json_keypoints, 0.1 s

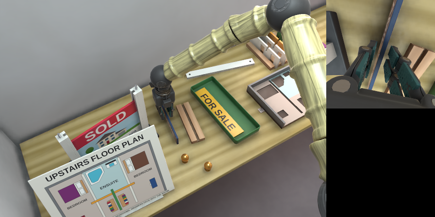R 712 -508 49, 0 0 -100, -68 -73 0, 26. Base. Camera 310 143 1144, 31 -49 -81, -89 -46 -6
{"arm": {"points": [712.1, -508.3, 169.1, 727.5, -491.1, 49.1, 695.9, -525.1, 49.2]}, "base": [0.0, 0.0, 0.000]}

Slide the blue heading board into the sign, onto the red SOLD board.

{"arm": {"points": [712.1, -509.0, 166.0, 727.3, -491.6, 46.0, 696.1, -525.9, 46.0]}}
